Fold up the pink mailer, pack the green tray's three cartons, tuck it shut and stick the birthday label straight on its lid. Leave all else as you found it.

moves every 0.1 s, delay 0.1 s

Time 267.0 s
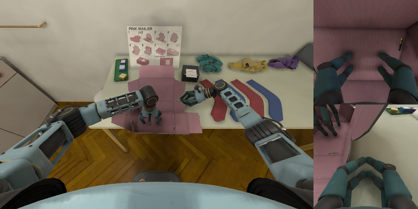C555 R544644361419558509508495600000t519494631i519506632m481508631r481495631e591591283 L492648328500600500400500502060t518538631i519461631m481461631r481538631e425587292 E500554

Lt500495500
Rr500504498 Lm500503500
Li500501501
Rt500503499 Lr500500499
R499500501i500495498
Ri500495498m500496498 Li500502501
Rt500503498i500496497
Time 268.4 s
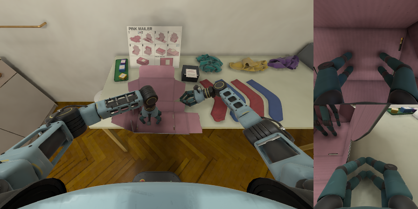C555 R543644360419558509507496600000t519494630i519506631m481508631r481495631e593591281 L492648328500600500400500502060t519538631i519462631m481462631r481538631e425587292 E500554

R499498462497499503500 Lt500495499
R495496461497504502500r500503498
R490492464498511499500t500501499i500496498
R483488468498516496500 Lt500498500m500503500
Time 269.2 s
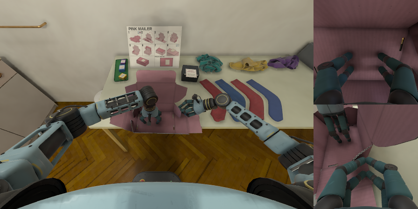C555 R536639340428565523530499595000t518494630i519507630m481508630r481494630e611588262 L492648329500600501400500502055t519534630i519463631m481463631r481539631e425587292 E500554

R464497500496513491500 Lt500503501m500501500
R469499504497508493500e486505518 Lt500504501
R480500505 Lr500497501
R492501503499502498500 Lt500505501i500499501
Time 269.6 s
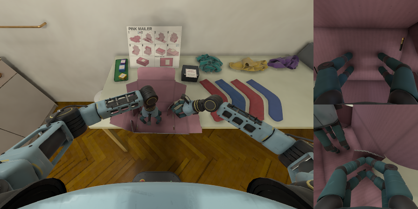C555 R525638340438573530543500590000t519494630i519507630m481508630r481494630e608589266 L492648329500600500400500502055t519534631i519463631m481463631r481539631e425587292 E500554

R498501501i500497499 Lt499506501
Lt499507501
Lt500508501m500500501
Lt500508501i500498501r500496500
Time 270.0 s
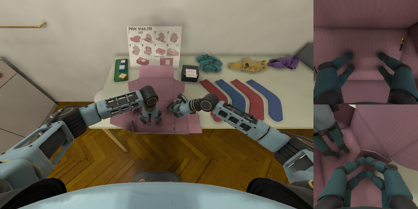C555 R524639340439573530544500590000t519494630i519507630m481508630r481494630e608590267 L492648329500600500400500502055t518535631i519463631m481463631r481539631e425587292 E500554

Lm500499500
Lt500508500m500499500
Lt500509500i500497501
Lm500498500
Li500497501
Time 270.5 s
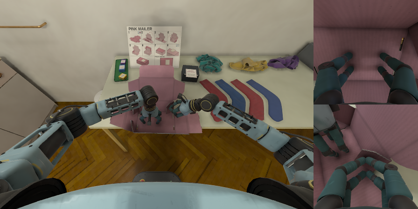C555 R524639340439573530544500590000t519494630i519507630m481508630r481494630e608590267 L492648329500600500400500502062t518541631i519463631m481463631r481537631e425587292 E500554

hold
Lt500499500i500503500m500504500r500495500
Lt500493500i500510499m500510499r500490499
Lt500488499i500517498m500517498r500484498
Lt500488499m500517498r500483498
Li500513499m500509499r500491499
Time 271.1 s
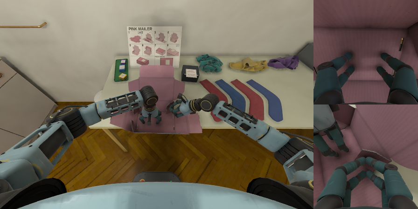C555 R525639340439573530544500590000t519494630i519507630m481508630r481494630e608590267 L492648329500600500400500502057t518539631i519466630m481471630r481529630e425587292 E500554

R508499497501497502500 Lt500493500i500506500m500499500r500501500
R525497492503492507500 Lt500496500i500503500m500493501r500507501
R540498490504487511500 Lt500498500i500501500m500492501r500509501
R546500494505484512500 Lt500499500i500500501m500492501r500508501
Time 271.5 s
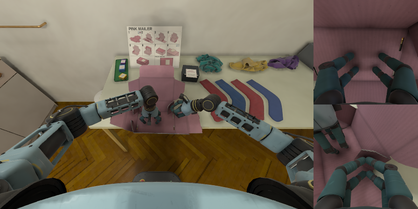C555 R529638338435570528539500592000t519494630i519507630m481508630r481494630e612587262 L492648328500600500400500502053t518535630i519466630m481474630r481525630e425587292 E500554

R543503488503490508500 Lt500500501i500500501m500492501r500508501
R537505473500501501500 Lt500501501i500499501m500492501r500508501
R532507456497512494500 Li500498501m500493501
R529508445495518490500
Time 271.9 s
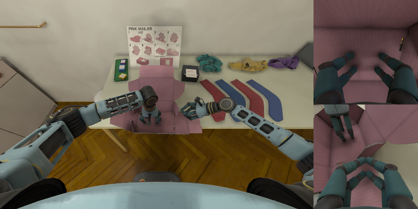C555 R544639332428565525532500595000t519494630i519507630m481508630r481495630e620580253 L492648328500600500400500502053t518536630i519467630m481470630r481530630e425587292 E500554

R526508441495518489500 Li500497501m500494501r500505501
R522507439495516490500
R514506438497512493500 Lt500501501
R504505437498507496500 Lr500504501
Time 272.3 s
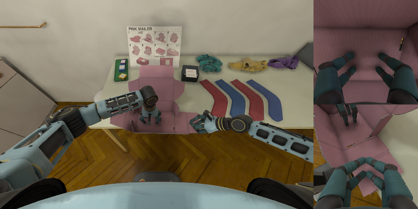C555 R553642313443575535551499586000t519494630i519507630m481508630r481495630e627560244 L492648329500600500400500502053t518536630i519467630m481469630r481532630e425587292 E500554

R487505445498502499500
R468505463 Lm500495501
R463504482
R473502495
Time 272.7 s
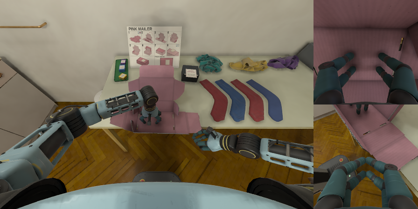C555 R551644297446576536554499584000t519494630i519507630m481508630r481495630e628554242 L492648329500600500400500502053t518535631i519466630m481468630r481533631e425587292 E500554

R488501499500500500500
hold
R499500500
hold
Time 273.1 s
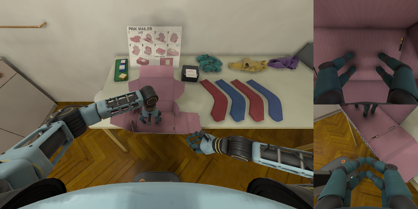C555 R544644296446576536554500584000t519494630i519507630m481508630r481495630e628560242 L492648329500600500400500502053t518535631i519466630m481468630r481533631e425587292 E500554

hold
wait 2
Re500503496
hold
Re500506491
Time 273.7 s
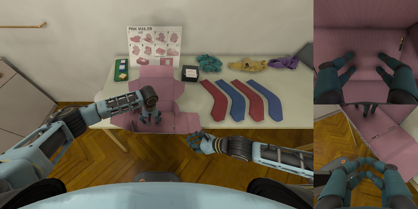C555 R544644296446576535554500584000t519494630i519507630m481508630r481495630e628560242 L492648329500600500400500502053t518535631i519466630m481468630r481533631e425587292 E500554

Re499508489
R499500500e498512485
Re497514483
Re495519477
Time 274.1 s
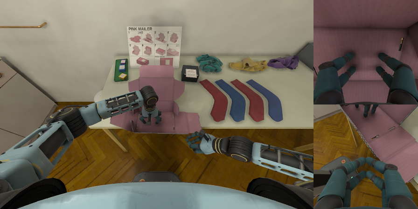C555 R544644295445576535554500584000t519494630i519507630m481508630r481495630e627564237 L492648329500600500400500502053t518535631i519466630m481468630r481533631e425587292 E500554

Re492524471
Re488530464
Re483534459
Re476538457
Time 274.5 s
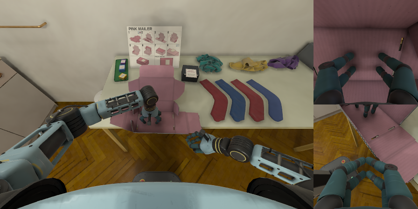C555 R544644296445576535554500584000t519494630i519507630m481508630r481495630e625570230 L492648329500600500400500502053t518535631i519466630m481468630r481533631e425587292 E500554

Re469541456
R499500502i500496499e462543458
R500500511e469537479
R500500524500499500500e482529505
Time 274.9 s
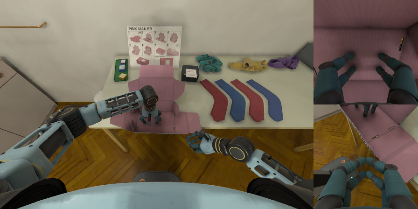C555 R545644296445576535554500584000t519494630i519507631m481508630r481495630e613586213 L492648329500600500400500502053t518535631i519466630m481468630r481533631e425587293 E500554

R498499535500498500500i500496498
R495498540500497500500
R491497536500493500500
R488496531500488500500
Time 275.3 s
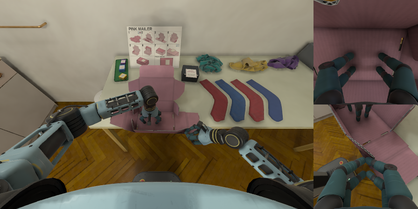C555 R543644308444576533551500586000t519493630i519506630m481508630r481495630e611594224 L492648329500600500400500502053t518535631i519466630m481468630r481533631e425587292 E500554

R486495525500483500500
R485495521501480500500i500497499
R483495517501478500500
R481497513500477500500
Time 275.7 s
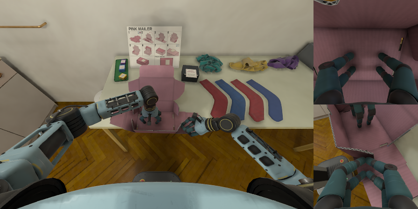C555 R538643315438576521531500595000t519493630i519506630m481508630r481495630e609598238 L492648329500600500400500502053t518535631i519466630m481468630r481534631e425587292 E500554

R478498509500477500500
R476499505500478500500
R472501499500479500500
R469503495500481500500
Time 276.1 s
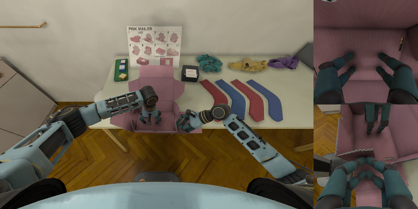C555 R531642317435576503505500600000t518494630i519506631m481508630r481495630e604601249 L492648329500600500400500502053t518535631i519466630m481468630r481534631e425587292 E500554

R475503494500487500500
hold
Rt500501500
Ri500497499
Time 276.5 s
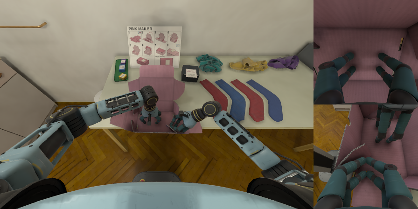C555 R525643315435576496493500600000t518494630i519506631m481508630r481495630e601603253 L492648329500600500400500502053t518535631i519466630m481468630r481534631e425587292 E500554

hold
Rt500501499i500497498
hold
hold
hold
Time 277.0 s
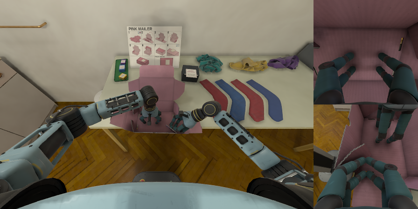C555 R525643315435576496494500600000t518493630i519506630m481508630r481495630e601603253 L492648329500600500400500502053t518535631i519466630m481468630r481534631e425587292 E500554

Ri500497499
hold
Rt500497501i500502501m500498501r500500501
hold
hold
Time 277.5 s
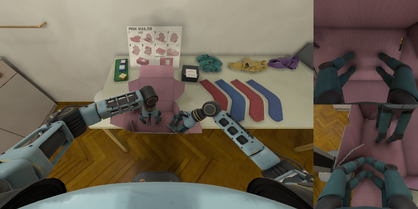C555 R525643315435576496494500600000t518492630i519508631m481508631r481493631e601603253 L492648329500600500400500502053t518535631i519466630m481468630r481534631e425587292 E500554

Rt500499501i500500501
Rt500500501i500499500m500498499r500502499
Rt500499501i500501500m500497499
R500500500t500500499i500497498m500493497r500507497
R510499503500506499500t500504498i500492496m500488495r500512495
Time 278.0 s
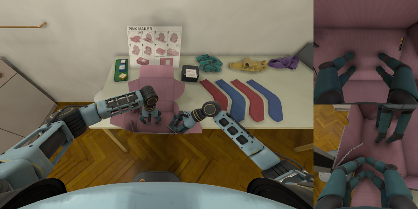C555 R525643315435576496494500600000t518492631i519508631m481507632r481493632e601603253 L492648329500600500400500502053t518535631i519466630m481468630r481534631e425587292 E500554

R523497507500514499500t500506497i500488494m500485493r500515493
R532497506500520500500t500504498i500491496m500488494r500512494
R533498500500523500500t500499500i500498499m500495497r500505497
R532499493501523501500
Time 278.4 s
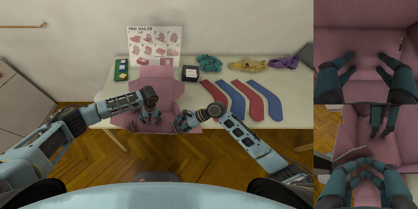C555 R532642317435576506510500600000t518493630i519505629m481506631r481495631e606600246 L492648329500600500400500502053t518535631i519466630m481468630r481534631e425587292 E500554

R531500488502523503500i500499500m500495498
R534501481505520507500t500501500m500495498r500505498
R538502474508517511500e515472435
R541502469511515513500t500504499i500495498m500492496r500508496e504474427
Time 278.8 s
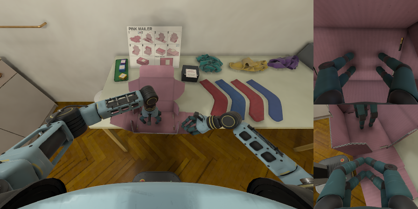C555 R544642313435572526535498594000t518491630i519506630m481507631r481494631e614592229 L492648329500600500400500502053t518535631i519466630m481468630r481534631e425587292 E500554

R542502468512515514500t500507497i500490495m500487493r500513493
R540507471513514514500t500505498i500491496m500489495r500511495
R535515475515513514500t500501500i500498499m500496498r500504498
R528525482517510513500t500499500m500497498r500503498
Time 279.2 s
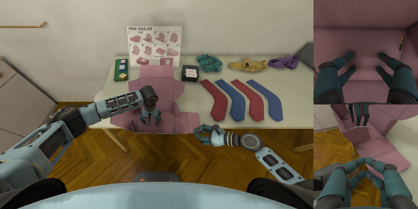C555 R556642304431558543549494587000t518493630i519505630m481506631r481495631e610588210 L492648329500600500400500502053t518535631i519466630m481468630r481534631e425587292 E500554

R519534489519507513500i500499499
R513539494520506513500t500501499
R509540498520505513500
R503532510515504509500t500504499i500495498m500493497r500507497
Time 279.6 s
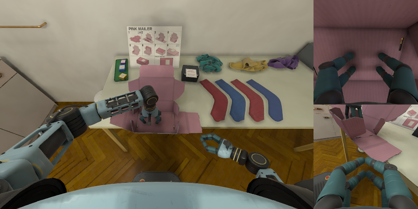C555 R564651300428536560559485580000t518491630i519505630m481507630r481494630e593597200 L492648329500600500400500502053t518535631i519466630m481468630r481534631e425587293 E500554

R498522525509502505500t500501500i500498500m500497499r500503499
R495511533t500501500
R496503533
R497492524500499499500
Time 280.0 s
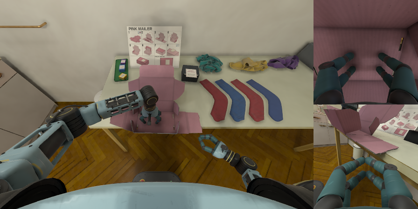C555 R565660307428520566563479575000t518492630i519506630m481507631r481494630e585608211 L492648329500600500400500502053t518535631i519466630m481468630r481534631e425587292 E500554

R499479515500498499500i500497499
R498467509500493497500t500502500
R495459507499487496500e530485504
R491457507499481494500e537483513
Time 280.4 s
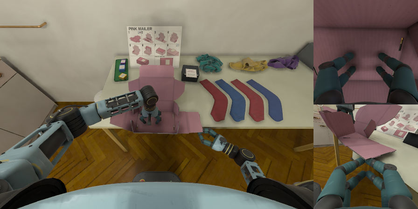C555 R564653313425521563559478578000t518492630i519505630m481507631r481494630e591606212 L492648329500600500400500502053t518535631i519466630m481468630r481534631e425587292 E500554

R488458508499478494500t500502499e538483521
R484460509500477493500t500504498i500494497m500493497r500508497
R481462510499477492500t500507497i500489495m500487494r500513494
R475463510499478491500t500507497
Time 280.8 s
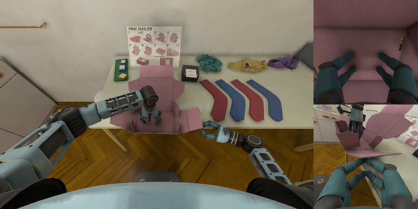C555 R560639315414528542536475590000t518492630i519505630m481507630r481494630e603601220 L492648329500600500400500502053t518535631i519466630m481468630r481534631e425587292 E500554

R469464510499479490500m500487494r500513494
R461466510499480489500m500487494
R455468510499482489500
R450474509499486490500m500486494r500513494
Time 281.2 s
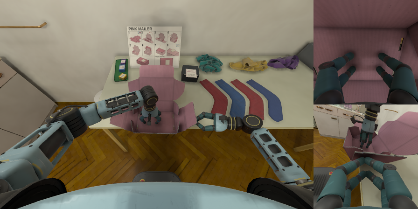C555 R550629317410538522513474596000t518492630i519504630m481506630r481495630e608598230 L492648329500600500400500502053t518535631i519466630m481468630r481534631e425587292 E500554

R447480508500490491500
R459487506501494493500r500514494
R476493503
hold
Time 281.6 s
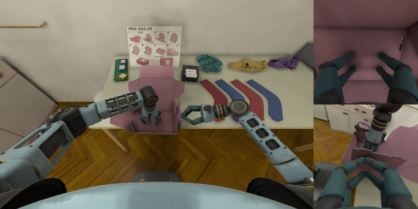C555 R533621320413549509495474596000t518492630i519504630m481506631r481495631e609598244 L492648329500600500400500502053t518535631i519466630m481468630r481534631e425587292 E500554

Rt500505497i500492496m500488494r500512494
Rt500503499i500496498m500491497r500508497
Rt500504499i500495498m500490496r500510496
Rt500505498i500493497m500489495r500511495
Rt500504498i500495497m500490495r500510495
Rt500502499i500497499m500492497r500508497
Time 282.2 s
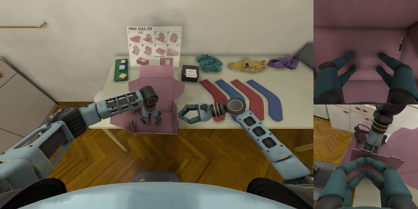C555 R532621320413549509495473596000t518493630i519504630m481506632r481495632e609598244 L492648329500600500400500502053t518535631i519466630m481468630r481534631e425587292 E500554

Rt500503499i500495498m500491496r500509496
Rt500504498i500494497m500490495r500510495
Rt500505498i500493497m500488495r500512495
Rt500506498i500492496m500487494r500513494
Rt500507497i500490495m500486493r500514493
R498500500t500506498i500492496m500487494r500513494
Rt500501499i500498499m500494497r500505497
Ri500499499
Rt500500499m500495497
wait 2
Rt500502500r500505498
Rm500495498
hold
Rt500504499i500494498m500491496r500508496
Rt500506498i500492497m500489495r500511495
Rt500506497i500491496m500487494r500513494
Rt500503499i500495498m500491497r500509497
Rt500502499i500497498m500493497r500507497
Rt500503499i500496498m500491497r500508497
Rt500502499i500497499m500492497
